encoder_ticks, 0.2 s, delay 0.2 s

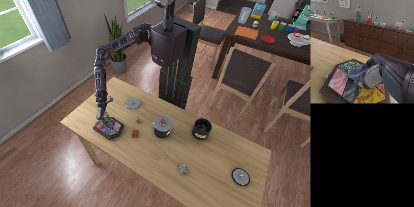R joints 74 30 -123 71 18 0 116, 564 -59 53, -10 51 -85, 98 19 0, 11, tips 13 23 104, 13 56 105, 5 38 53, -9 36 47, -18 35 43. Torso joints 779. Base. Camera 873 606 1049, -50 -42 -76, -66 75 2
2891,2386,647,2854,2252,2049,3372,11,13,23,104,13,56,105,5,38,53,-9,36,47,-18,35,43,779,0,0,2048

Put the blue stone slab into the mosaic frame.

2888,2368,629,2811,2249,2098,3366,0,15,42,98,16,38,99,5,37,53,-9,36,47,-18,34,44,779,0,0,2048
